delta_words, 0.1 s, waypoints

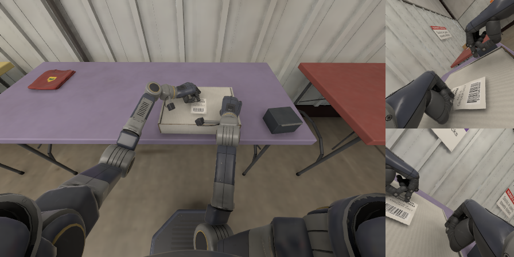R 151 446 466, 16 77 62, 19 -64 74, 0, tips 22 45 81, 17 48 124, 6 44 75, -10 40 67, -22 39 61. L 26 478 557, 50 83 24, -75 56 -35, 0, tips 21 -44 80, 17 -50 125, 6 -44 74, -10 -40 66, -22 -39 60. Base. Camera 560, 0 79 61, 100 0 0

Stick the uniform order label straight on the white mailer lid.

R down 6 away 1 tipaway 0t499499500i500499500m500500500r500500499l500500499 L right 2 down 9 tipnear 1t500500500i498493501m500500500r500500500l500500500 B500500500
